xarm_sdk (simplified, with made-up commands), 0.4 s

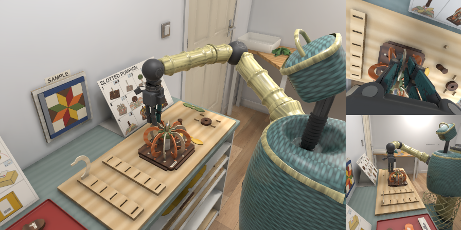R 644 -12 165, 0 1 -100, -1 -100 -1, 15. Camera 37 721 803, 48 -69 -54, -82 -58 2
arm.set_servo_cartesian([644.2, -12.3, 164.7, -179.6, -0.2, -0.3])
arm.set_gripper_position(115)

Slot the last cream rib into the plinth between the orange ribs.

arm.set_servo_cartesian([657.2, 36.8, 209.3, -179.7, -0.3, -14.3])
arm.set_gripper_position(213)
